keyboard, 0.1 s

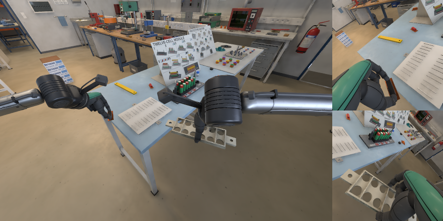R 104 307 248, -2 100 1, 36 0 93, 42, tips 15 8 125, 15 85 126, 7 45 63, -10 43 56, -22 42 51. L -246 337 364, 23 97 10, 36 1 -93, 21, tips 16 -22 124, 15 -71 125, 7 -45 63, -10 -43 56, -22 -42 51. Base. Head 6 35. Camera 451, -1 67 74, 100 1 0

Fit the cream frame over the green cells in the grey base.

R> x15 L> x15 B 1 -11 0.6
